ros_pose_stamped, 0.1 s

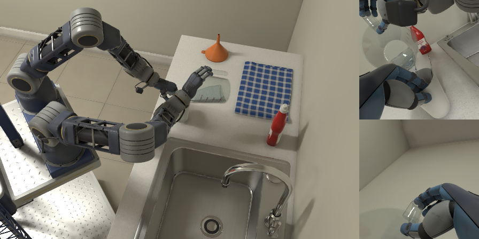R 776 -194 1165, 93 26 -27, 29 -6 95, 40, tips 12 13 104, 17 65 105, 3 65 105, -10 57 101. L 665 -139 1004, 4 -41 -91, -83 49 -26, 0, tips 13 -33 105, 20 -46 106, 6 -46 105, -9 -35 51. Camera 182 -984 2197, 31 51 -80, 86 -52 0
right_pose: {position: {x: 0.7757, y: -0.1941, z: 1.1654}, orientation: {x: 0.523, y: 0.601, z: 0.506, w: 0.330}}
right_gripper: {position: 0.0397}
right_thumb: {thumb_x: 0.0122, thumb_y: 0.0127, thumb_z: 0.1044}
right_index: {index_x: 0.0172, index_y: 0.0648, index_z: 0.1051}
right_middle: {middle_x: 0.0029, middle_y: 0.0650, middle_z: 0.1053}
right_ring: {ring_x: -0.0103, ring_y: 0.0568, ring_z: 0.1014}
left_pose: {position: {x: 0.6646, y: -0.1390, z: 1.0037}, orientation: {x: 0.466, y: -0.859, z: 0.197, w: 0.082}}
left_gripper: {position: 0.0004}
left_thumb: {thumb_x: 0.0131, thumb_y: -0.0328, thumb_z: 0.1048}
left_index: {index_x: 0.0204, index_y: -0.0461, index_z: 0.1056}
left_middle: {middle_x: 0.0055, middle_y: -0.0456, middle_z: 0.1052}
left_ring: {ring_x: -0.0087, ring_y: -0.0349, ring_z: 0.0509}

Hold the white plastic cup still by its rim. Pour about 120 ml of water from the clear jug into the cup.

right_pose: {position: {x: 0.7757, y: -0.1941, z: 1.1660}, orientation: {x: 0.522, y: 0.601, z: 0.506, w: 0.331}}
right_gripper: {position: 0.0250}
right_thumb: {thumb_x: 0.0137, thumb_y: 0.0446, thumb_z: 0.0945}
right_index: {index_x: 0.0169, index_y: 0.0470, index_z: 0.1012}
right_middle: {middle_x: 0.0037, middle_y: 0.0542, middle_z: 0.1024}
right_ring: {ring_x: -0.0103, ring_y: 0.0572, ring_z: 0.1014}
left_pose: {position: {x: 0.6646, y: -0.1390, z: 1.0039}, orientation: {x: 0.466, y: -0.859, z: 0.197, w: 0.082}}
left_gripper: {position: 0.0000}
left_thumb: {thumb_x: 0.0129, thumb_y: -0.0366, thumb_z: 0.1034}
left_index: {index_x: 0.0201, index_y: -0.0444, index_z: 0.1051}
left_middle: {middle_x: 0.0053, middle_y: -0.0431, middle_z: 0.1041}
left_ring: {ring_x: -0.0087, ring_y: -0.0349, ring_z: 0.0510}
